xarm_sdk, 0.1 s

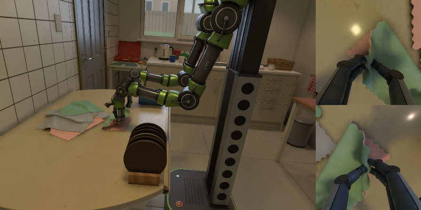R 571 -109 826, 0 -1 -100, -71 -71 1, 0, tips 0 -8 146, 12 6 147, -12 6 148. L 570 91 824, -1 1 -100, 71 -71 -2, 0, tips 0 9 146, 12 -4 146, -12 -4 147. Base. Camera 305 1119 1342, 3 -93 -36, -100 -6 6
right.set_servo_cartesian([571.1, -109.3, 825.8, 179.5, -0.2, -44.9])
right.set_gripper_position(0)
right.move_thumb(0.0, -7.9, 146.1)
right.move_index(11.5, 5.6, 147.4)
right.move_middle(-11.5, 6.0, 147.7)
left.set_servo_cartesian([569.8, 90.6, 823.8, -179.0, 0.0, 45.1])
left.set_gripper_position(0)
left.move_thumb(0.0, 9.4, 146.0)
left.move_index(11.5, -4.1, 146.3)
left.move_middle(-11.5, -3.7, 147.4)
base.move(0.0, 0.0, 0.0)

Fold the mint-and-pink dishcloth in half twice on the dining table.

right.set_servo_cartesian([570.8, -107.9, 825.9, 171.8, -0.1, -44.9])
right.move_thumb(0.0, 16.0, 133.0)
right.move_index(11.5, -12.7, 138.0)
right.move_middle(-11.5, -13.0, 137.8)
left.set_servo_cartesian([570.2, 90.1, 824.9, -171.5, -0.2, 45.1])
left.move_thumb(0.0, -13.7, 133.7)
left.move_index(11.5, 11.9, 138.2)
left.move_middle(-11.5, 15.3, 137.9)
